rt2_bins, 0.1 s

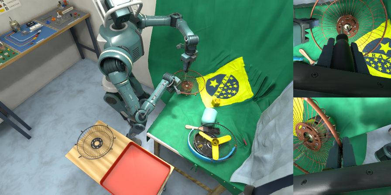R 399 -43 848, 31 33 -89, -61 -65 -45, 5. L 453 37 1004, 0 -1 -100, 69 73 -1, 29. Base. Camera 340 -892 1820, -12 61 -78, 99 15 -4

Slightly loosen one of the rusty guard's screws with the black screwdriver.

0 128 128 128 128 128 128 255 127 129 121 128 128 128 255 128 128 128
